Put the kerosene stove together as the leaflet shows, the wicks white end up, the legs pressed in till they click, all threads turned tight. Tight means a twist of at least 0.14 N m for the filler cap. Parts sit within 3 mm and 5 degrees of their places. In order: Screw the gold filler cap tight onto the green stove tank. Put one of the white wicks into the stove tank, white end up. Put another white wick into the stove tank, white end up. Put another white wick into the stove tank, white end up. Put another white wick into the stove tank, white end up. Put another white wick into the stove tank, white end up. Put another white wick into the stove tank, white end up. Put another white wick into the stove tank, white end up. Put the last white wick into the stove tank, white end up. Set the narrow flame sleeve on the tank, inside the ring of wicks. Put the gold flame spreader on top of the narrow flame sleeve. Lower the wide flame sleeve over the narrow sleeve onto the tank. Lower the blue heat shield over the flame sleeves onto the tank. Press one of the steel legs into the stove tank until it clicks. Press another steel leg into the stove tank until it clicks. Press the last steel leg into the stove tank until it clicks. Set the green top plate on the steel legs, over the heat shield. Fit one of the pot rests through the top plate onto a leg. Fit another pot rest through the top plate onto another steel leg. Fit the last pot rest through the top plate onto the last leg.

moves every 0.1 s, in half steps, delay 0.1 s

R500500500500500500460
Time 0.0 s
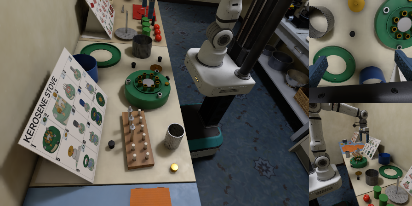C548 R506595473500600500524500403110e595519490

R501498494500500500460
R506496483500500500460
R511502459500496500460
R518514434500490500460
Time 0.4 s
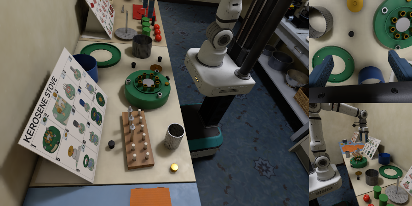C548 R507595471500600500524500403085e595519490

R523530409500484500466
R529542392500478500500
R533548384500474500500
R533550380498472500500
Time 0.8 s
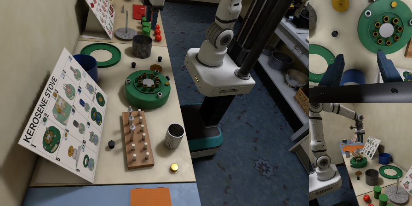C548 R513603449500600501538501408046e593520487

R532550380498472500500
R532550378498472500500
R532552378498472502500
R533552380498474502500
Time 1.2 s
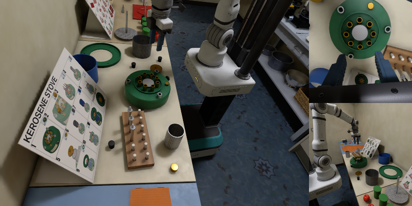C548 R518612427500600501554500416046e588521481

R533552380498474500500
R532550378498472500500
R532552378498472500500
R532552380498472500500
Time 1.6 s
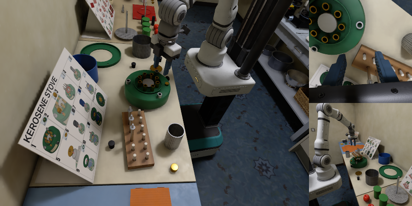C548 R525622402500600500569500428046e581525468

R532552380498472500500
R532550378498472500500
R532550378498472500500
R532552380498472500500
